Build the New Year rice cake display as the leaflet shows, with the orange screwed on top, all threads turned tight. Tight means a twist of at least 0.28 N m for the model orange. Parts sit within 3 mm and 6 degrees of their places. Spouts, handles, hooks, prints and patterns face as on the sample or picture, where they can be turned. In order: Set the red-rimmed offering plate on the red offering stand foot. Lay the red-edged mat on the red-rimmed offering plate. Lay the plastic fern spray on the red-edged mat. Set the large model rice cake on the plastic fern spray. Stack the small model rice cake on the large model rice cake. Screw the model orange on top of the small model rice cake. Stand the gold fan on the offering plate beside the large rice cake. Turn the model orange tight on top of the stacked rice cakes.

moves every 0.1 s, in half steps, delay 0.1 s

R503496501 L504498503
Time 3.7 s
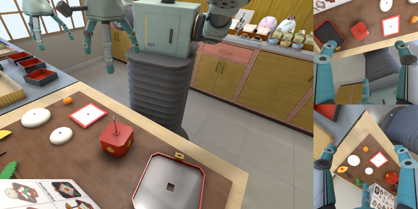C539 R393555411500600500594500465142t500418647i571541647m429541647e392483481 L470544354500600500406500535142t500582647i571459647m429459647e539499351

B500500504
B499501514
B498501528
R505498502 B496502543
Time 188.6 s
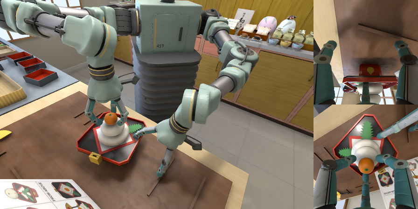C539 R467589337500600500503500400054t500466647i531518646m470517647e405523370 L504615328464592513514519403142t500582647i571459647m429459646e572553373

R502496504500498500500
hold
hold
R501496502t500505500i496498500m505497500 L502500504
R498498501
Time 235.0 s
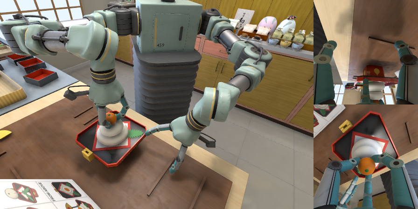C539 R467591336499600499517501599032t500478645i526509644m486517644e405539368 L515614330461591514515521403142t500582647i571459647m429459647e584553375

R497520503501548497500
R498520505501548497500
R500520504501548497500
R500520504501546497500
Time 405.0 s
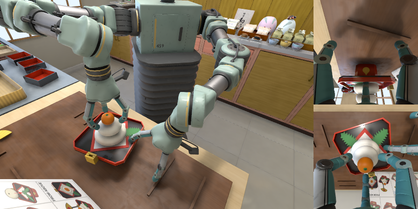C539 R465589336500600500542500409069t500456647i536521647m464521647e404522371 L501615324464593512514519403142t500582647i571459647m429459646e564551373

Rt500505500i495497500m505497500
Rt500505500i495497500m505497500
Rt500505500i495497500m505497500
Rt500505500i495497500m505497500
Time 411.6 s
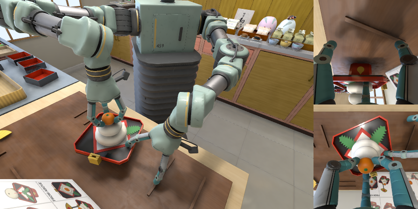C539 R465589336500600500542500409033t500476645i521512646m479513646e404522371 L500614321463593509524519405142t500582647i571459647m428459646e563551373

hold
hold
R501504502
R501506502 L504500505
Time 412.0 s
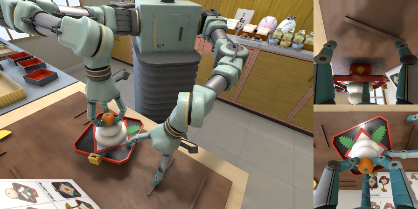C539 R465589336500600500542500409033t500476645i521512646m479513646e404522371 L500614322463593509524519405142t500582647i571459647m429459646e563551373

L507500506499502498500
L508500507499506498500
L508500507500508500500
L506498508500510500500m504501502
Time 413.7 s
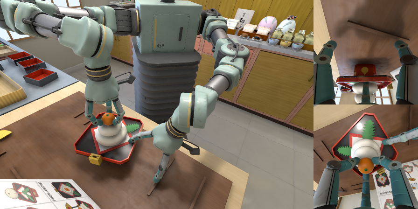C539 R465589336500600499501499400033t500476645i521512646m479513646e404524371 L502615323464592512516519403142t500582647i571459647m428459646e564551373

R499506503502650499500
R499506503501650497500 Lm505501502
R499506503499650498500
R499506503500648500500
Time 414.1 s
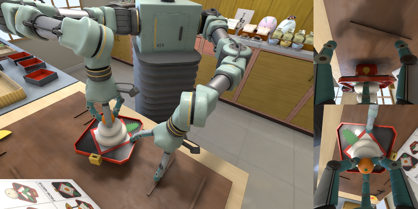C539 R465589336500600500428500430033t500476645i521512646m479513646e404526371 L502615325464592513515519403142t500582647i571459647m429460646e566551373

R502506504500648500500
R501506502500646500500
R502506504499626498500 Lm506500502
R499506503499600498500
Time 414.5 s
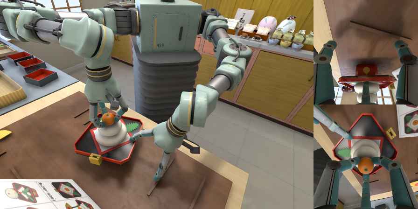C539 R465589336500600499400500504033t500476645i521513646m479513646e404529370 L502615325464592513515519403142t500582647i571459647m429459647e566551373

R500506504500562500500
hold
R501506502500512500500
hold
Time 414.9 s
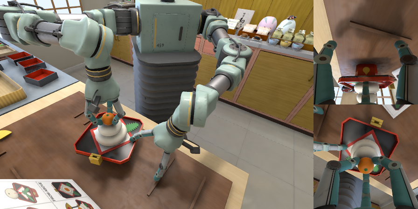C539 R465589336500600499411500546033t500476645i521512646m479513646e403531370 L502614325464592513515519403142t500582647i571459647m429459647e566551373

hold
hold
L503490505
L504482509
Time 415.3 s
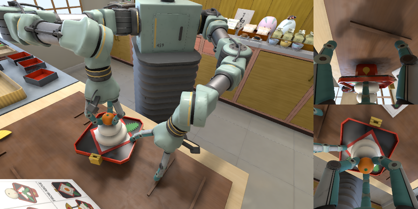C539 R465589336500600499412500547033t500476645i521512646m479514646e403531370 L502614325464592513515519403142t500582647i571459647m429459647e566551373

L514470520m505501502
L523466531m503501501
L538470544m501501500
L549482552m499500500e582500506
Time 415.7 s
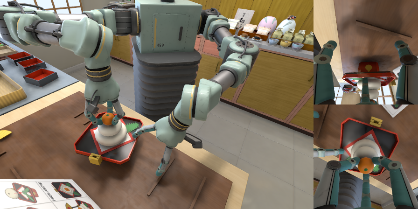C539 R465589336500600500412500548033t500476645i521512646m479513646e403531370 L504611327464593512515519403142t500582647i571459647m433460648e570548373

L552494555m496499499
R502506504500502500500 L549508552
R500506504500506500500 L535518541m497500499
R499506503500510500500i456481466 L518526529
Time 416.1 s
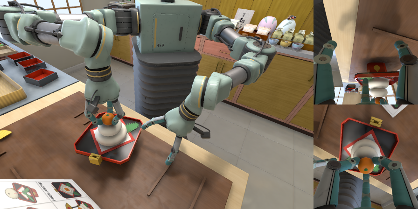C539 R465589336500600500412500548033t500476645i521512646m479514646e403531370 L512610336464593512515518403142t500582647i571459647m430459647e585549375

R499506503500520500500 L504526518
R499506503500530500500 L494522511
R499506503500548500500 L490512507
R499506503500566500500 L489506505
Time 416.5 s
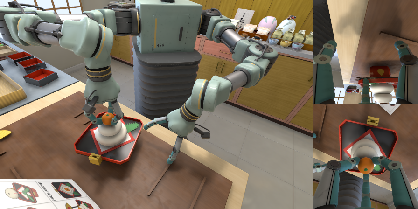C539 R465589336500600500418500557033t500476645i521512646m479514646e403532370 L513614338464593513515519403142t500582647i571459647m429459647e588551376

R499506503500592500500 L491500504
R500506504500614500500
R500506504499632498500
R500506504499642498500 Lm499499499
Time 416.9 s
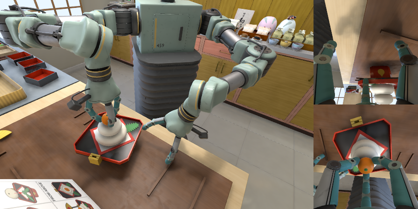C539 R465589336500600500455500589033t500476645i521512646m479514646e403534370 L512615339464593513515519403142t500582647i571459647m430460647e587552376

R500506504499648498500
R500506504500650500500 Lm498498499
R502506504500650500500
R502506504500648500500 L500498504m497497498
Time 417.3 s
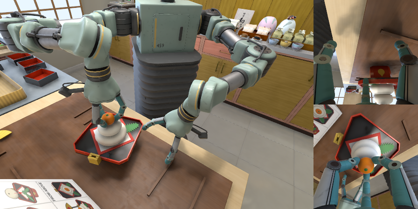C539 R465589336500600500533500594033t500476645i522512646m480514646e403538370 L511615339464592513515519403142t500582647i571459647m431460647e587552375

R502506504500642500500t500529484i454483466m541475465
R502506504500630500500 Lm496497498
R503506505500614500500 L499498503
R503506505498598501500i453485466m539473466 Lm495496498
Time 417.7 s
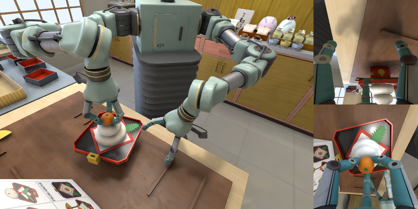C539 R465589336500600500589500546033t500476645i523511646m482515646e404542369 L511615339464593513515519403142t500582647i571459647m431461647e587552375

R503506505498584501500
R503506503500574500500 L497498503m494496497
R503506503499568498500 Lm494496497
R503506503499566498500 Lm493496497
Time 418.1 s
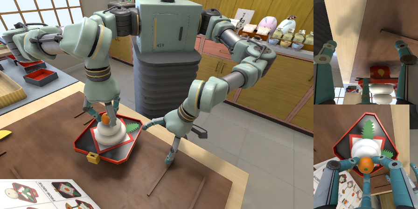C539 R464589337500600500600500502033t500475645i523511646m481514646e404544369 L511615339464593513515519403142t500582647i571459647m431460648e587552375

R503506503498564501500 Lm493495496
R503506503500564500500 Lm492495496
R505506502500562500500t501530483i452486465m537472466
R505506502500560500500 Lm491494496
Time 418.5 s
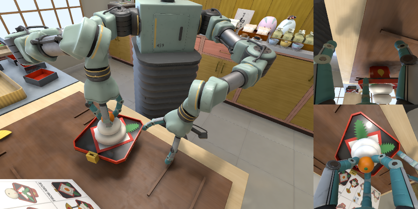C539 R464590337500600500595500468033t500475645i525509646m485516645e404547369 L511615338464592513515519403142t500582647i571459647m432461648e587552375

R505506502498550501500t501530483i449489465m533470467
R505506502498536501500 Lm490493495
R505506502497526499500
R505506502497522499500t501531483i449490464 Lm489492494
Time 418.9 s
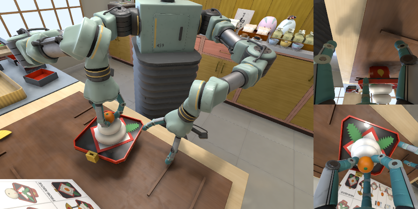C539 R464590337500600500584501446033t500474645i524509646m484514645e405548369 L511615339464592513515519403142t500582647i571459647m431461648e587552376

R505506502498520501500
R505506502500520500500t501532483m533471468 Lm488492494
Lm488492493
Rt501532483i449489464
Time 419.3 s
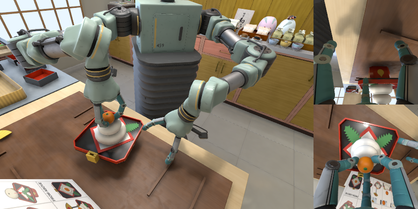C539 R464590337500600500579500438033t500474645i524509646m483513645e405549369 L512615338464592513515519403142t500582647i571459647m431460648e587552376

R504504500t501532483i449490464m534470468 Lm487492492
R501498502500500500500t501532483 L501498502500500500500
Rt501532483m533470468 Lm487491492
Rt501532483 Lm486491492
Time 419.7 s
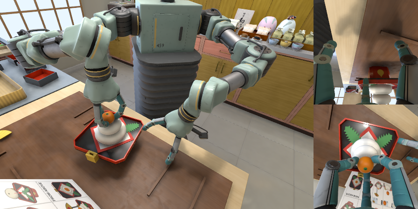C539 R464589337500600501579501438033t500474645i523510646m483513646e405549369 L512615338464592513515519403142t500582647i571459647m430460647e587552376

Rt501532482i449489463
Rt502532482
Rt502532482i450490463 Lm489492494
R503500501497512499500t502532482
R503504501497522499500t502532482m534469467
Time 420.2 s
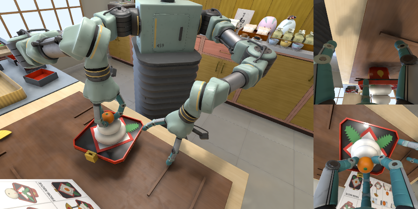C539 R464589337500600501579501439033t500474645i523511646m482513646e405549369 L512615338464593512516519403142t500582647i571459647m428459646e587552376

R503504501497530499500t502532482i450490463 L494494507
R504504500497530499500t502532482m533469467 Lm490491494
R504504500t502532482 L493496508
R504504500498516501500t502532482i450491464m532468468
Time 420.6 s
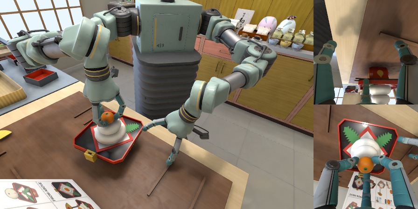C539 R464590337500600500573500431033t500474645i523511646m483514645e404550369 L512615338464593512516519403142t500582647i571459647m429461647e587552376

Rt502532482m531467468
Rt502532482 Lm489488492
Rt502533482i449491464 Lm488487491
Rt502533482m530467469 Lm488486491
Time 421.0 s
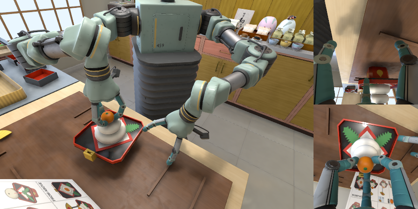C539 R464590338500600500570500429033t500474645i523511646m483513645e405550369 L512615338464592512516519403142t500582647i571459647m429462648e588552376

R504504498497502499500t501523490i459488475m524476481 L495498509
R504500500497486499500t500506498i490498497m506494497 L502498508499498498500m488485491
R504496500497472499500t500499500i500501500m499500500 L509496505499494498500
R503496503500468500500t500498500i501502500m498501500 L516494497m489486491
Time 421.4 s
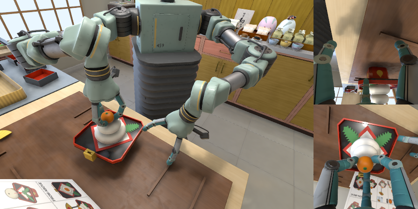C539 R464589337500600500573500432035t500472646i524510646m483513646e405550369 L512615338464593512517519403142t500582647i571459647m428458646e588552376

R503494503500474500500t500498500i502503500m497502500 L517490483498494501500
Rt500496500i505504500m494504500 L507492464498492501500m494495496
R502496504500490500500t500486500i512509500m483509500 L494494445498488501500m504506504
R502496504500482500500t500477500i518512500m477511501 L476496429500486500500m509511507
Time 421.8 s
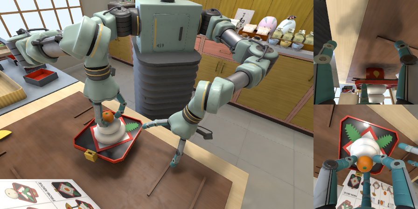C539 R464589337500600500582500443045t500467646i528514646m478516646e404548369 L514614334464593510521519404142t500582647i571459647m419447639e589552376

R500498504500470500500t500482500i516511500m480509501 L467496423500484500500m509511507
R500496504498460501500t500491500m487505500 L459496420500482500500
R500498504498454501500 L458496423497482499500
R502496504498450501500 L459498431497482499500
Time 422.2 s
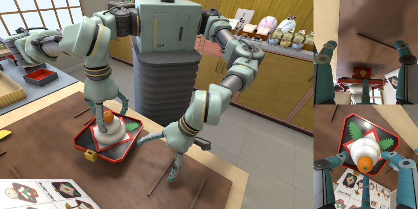C539 R464589338500600500590500457087t500448646i544525647m456526647e404548369 L509614321463593507530519407142t500582647i571459647m428458646e576551374

R503496505500450500500i501501500 L464498446497486499500
R502496504500452500500 L471498465498490501500
R502496504500458500500 L479498483
R502498504500466500500
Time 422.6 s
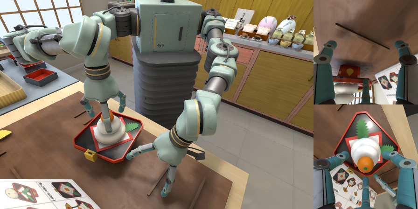C539 R464589338500600499599500483089t500447646i546526647m454526646e403546370 L502614312463593504536519409142t500582647i571459647m428459647e556551374

R502500504500474500500
R502502504
R502506504
R502512504
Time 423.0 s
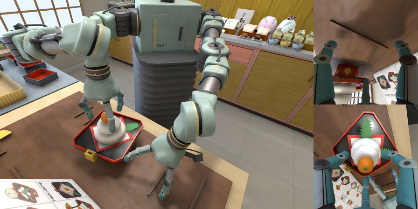C539 R464589338500600499600500497089t500447646i546526647m454526646e403545370 L501614311462593504537519409142t500582647i571459647m428459647e549551375

R501516502
R501520502
R501520502
R502520504
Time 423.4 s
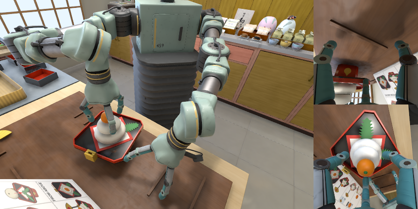C539 R464593338500600500600500497089t500447646i546526647m454526646e403547370 L501615311462593503537518409142t500582647i571459647m428459647e549551375

R502518504
R503516501
R503510501
R501506502
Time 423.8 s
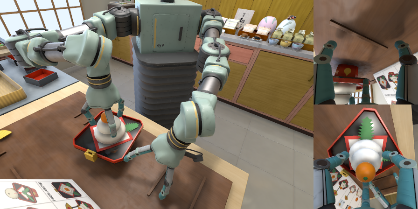C539 R464596338500600499600500497089t500447646i546526647m454526646e403549370 L501615311462593503537518409142t500582647i571459647m428459647e549551375

hold
hold
hold
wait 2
R502496504t500505500i496498500m505497500 L504498514
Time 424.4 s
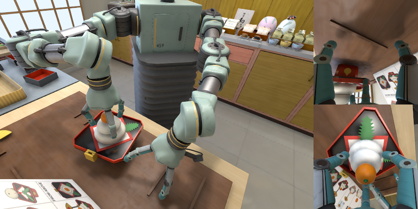C539 R464597338500600499600500497089t500447646i546526647m454526646e403549371 L501614311462593503537518409142t500582647i571459647m428459647e549551375

R500496504 L504498522
Rt500505500i496498500 L505498526
Rt500505500i496498500m504498500 L503498525500500500500
Rt500505500i496498500m504498500
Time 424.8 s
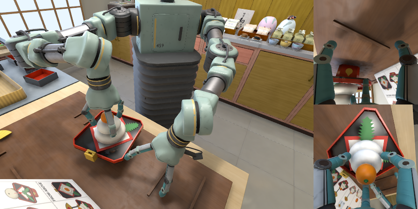C539 R464597338500600499600500497080t500453646i542524647m459524646e403549371 L502615313462593503537518409142t500582647i571459647m429459647e555551374

Rt500505500i496498500m504498500 L497498512
Rt500499500i499500500m504498500
R502498504t500499500m504497500
Rt500501500i499499500m501499500 Lm500498499
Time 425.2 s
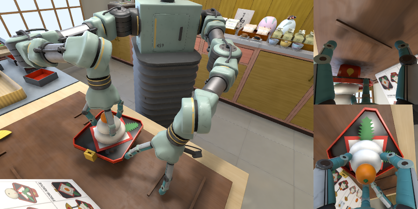C539 R464597338500600499600500497074t500455646i540524647m463522647e402549371 L501615314463593503537518409142t500582647i571459647m429461647e558551374

Rt500510499i489493498m510494498
Rt500518497i479488495m520489495 Lm500497499
Rt500523495i473485492m526486491 Lm499497499
Rm525486491
hold
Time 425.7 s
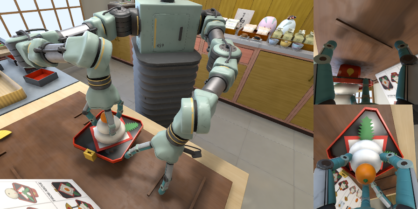C539 R464597338500600499600500497070t500457647i538523646m465520646e402549371 L501615314463593504537519409142t500582647i571459647m430459647e558552374

Lm498498499
hold
L503496507
Lm498498499
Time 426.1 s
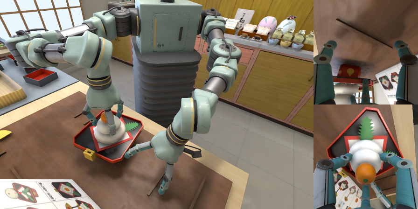C539 R464597338500600500600500497070t500457647i538523646m465520646e403549371 L501615314463593504537519409142t500582647i571459647m430459647e558552374

hold
hold
hold
R501500502500494500500 L495496504
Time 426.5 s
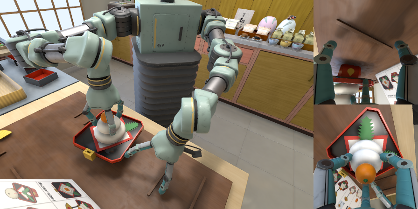C539 R464597338500600500600500497070t500457647i538523646m465520646e403549371 L501615314463593504537519409142t500582647i571459647m429458646e558551374

R501504502500488500500 L491496504m499499499
R503506501500478500500 L488496503
R503506501500468500500
R503506501500460500500 L492498506
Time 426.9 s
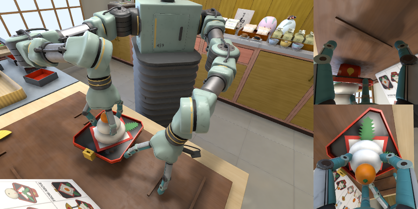C539 R464597338500600500600500504070t500456647i537524646m464519646e402549371 L500615314462593504537519409142t500582647i571459647m431459647e556551374

R503506501500456500500t500521494i477483492m527489491 Lm495498498
R503506501500456500500 L493500508m494498498
R505506502500458500500i480482493m529492491 Lm492497497
R505506502500466500500 Lm491496497
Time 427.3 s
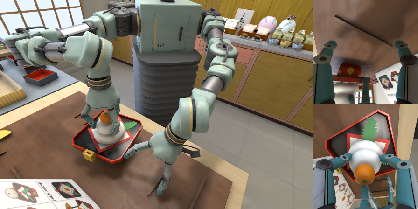C539 R464597338500600499597500525070t500456646i535524646m462517646e402548371 L500615314462593504537519409142t500582647i571459647m434461648e555551374

R505506502500474500500i481481494m530494492 L493500510m490495496
R506506504500480500500 Lm489494495
R506506504500484500500 Lm488493494
R506506504500486500500i481481494m530495492 Lm487493494
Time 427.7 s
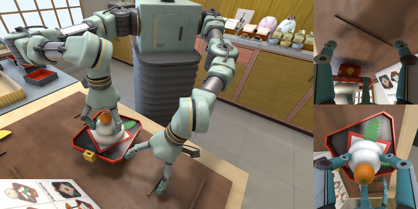C539 R464597338500600499593500536070t500455646i535523646m462516646e402547371 L500615314462592503537519409142t500582647i571459647m434462649e556551374

R506506504500486500500 Lm486492494
Lm485492493
Rm530496492 L491498509m485492493
R506506504i481481494m530497492 Lm484491492
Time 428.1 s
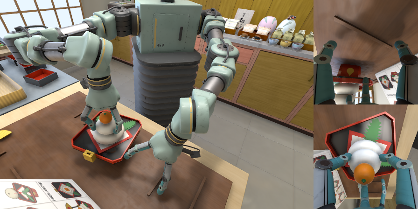C539 R464597338500600499592501539070t500455646i536522646m463516646e402547371 L500615314462593503537519409142t500582647i571459647m433461649e556552374

Lm483491491
Ri482480493
Lm482491490
Ri482480493m530498492 Lm482490490
R506506504502490499500 Lm481490489
R506506504502482499500 L492496510m481490489
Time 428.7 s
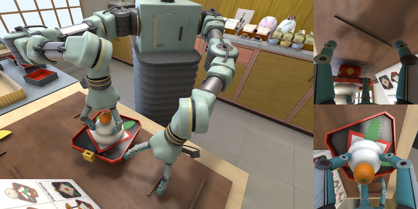C539 R463597338500600499592501539070t500454646i536522646m463516646e402547371 L500615314462593503537518409142t500582647i571459647m432461648e556552374

R506506504500472500500 Lm480490488
R509506505500458500500i482479493m530500492
R509506505500448500500 Lm479490488
R507504506500436500500i484477493m530501492 L493494508m479490488
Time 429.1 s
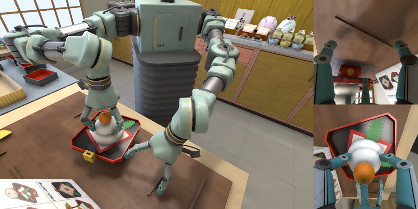C539 R463597338500600499588501548070t500454646i535523646m464516646e402546371 L500615314463593503537518409142t500582647i571459647m433460648e556552374

R507504506500428500500 Lm478490487
R501498502500504500500t499525495i486474493m530502492 L501498506m476490487
Ri488474493m529501492 L498498505m474491486
Ri491475494m521493493 Lm473491486
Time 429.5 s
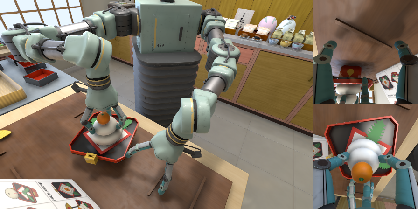C539 R463597338499600499579501561069t500450646i534521646m471523645e401545371 L501615314463593504537518409142t500582647i571459647m432458647e557551374

Rt499528494i486478493m513489495 Lm479492487
Ri484479493m510487496 Lm484493489
Rm509486496 Lm487493491
Lm490493492
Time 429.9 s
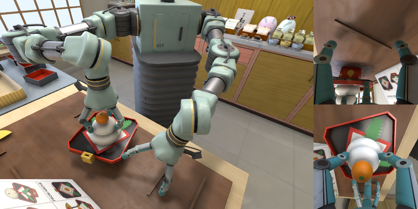C539 R462597338499600499585501553069t500449646i537519646m474523645e402546371 L501615313463593504537518409142t500582647i571459647m420458643e556552374

Rm509485495 L497494508m492493494
R506498504501500497500 L503492507m494494495
R505496502501506497500i486480494m509484496 L512492508m495494496
R505496502501508497500 L525492515500504500500m497495497
R507496501501508497500i486481494m507483495 L538492529500506500500m501497499
